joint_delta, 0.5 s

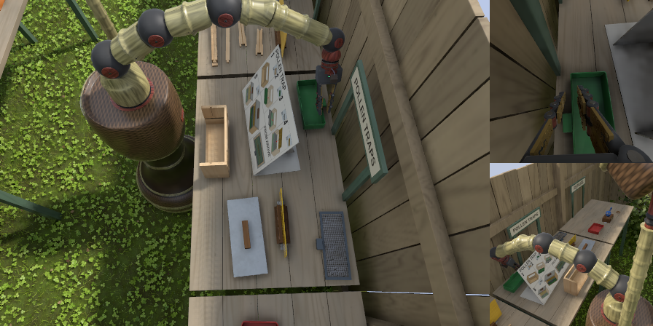R joints -5 60 7 54 149 -64 107, 831 -51 911, 2 -46 -89, -100 -6 1, 26. Torso joints 248. Base. Camera 536 -747 1990, -3 39 -92, 100 -1 -4

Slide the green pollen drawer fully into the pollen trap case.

R502515507495495516509500 B500500500
